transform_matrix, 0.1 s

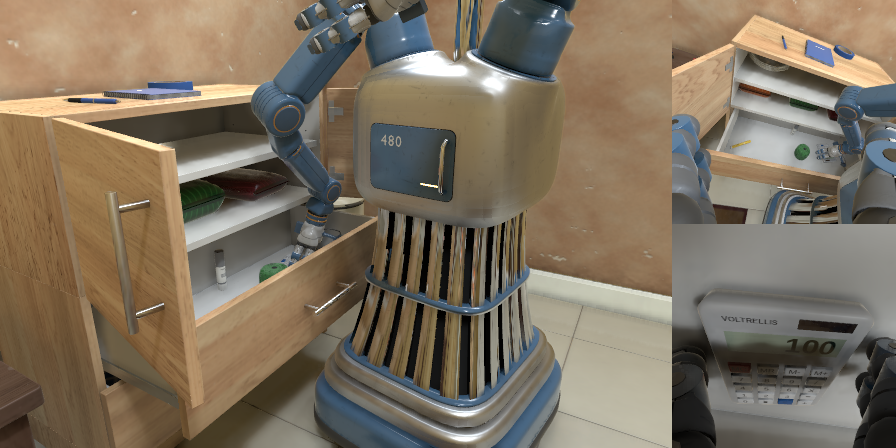R 31 -434 326, 16 -23 -96, 87 48 3, 115, tips 0 -70 116, 15 69 118, -15 69 117. L 428 54 931, 9 -94 -32, -91 -22 37, 115, tips 0 72 116, 15 -71 117, -15 -71 117. Camera 945 495 877, -71 -63 -33, -66 75 -1
right matrix: -0.458 0.874 0.162 0.031 0.844 0.485 -0.229 -0.434 -0.278 0.031 -0.960 0.326; gripper: 0.115; thumb: 0.000 -0.070 0.116; index: 0.015 0.069 0.118; middle: -0.015 0.069 0.117
left matrix: 0.415 -0.905 0.093 0.428 -0.258 -0.216 -0.942 0.054 0.872 0.367 -0.323 0.931; gripper: 0.115; thumb: 0.000 0.072 0.116; index: 0.015 -0.071 0.117; middle: -0.015 -0.071 0.117

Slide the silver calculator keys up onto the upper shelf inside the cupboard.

right matrix: -0.458 0.874 0.163 0.030 0.844 0.485 -0.228 -0.434 -0.279 0.033 -0.960 0.325; gripper: 0.114; thumb: 0.000 -0.069 0.117; index: 0.015 0.067 0.118; middle: -0.015 0.067 0.117
left matrix: 0.415 -0.905 0.094 0.428 -0.258 -0.216 -0.942 0.054 0.872 0.366 -0.323 0.931
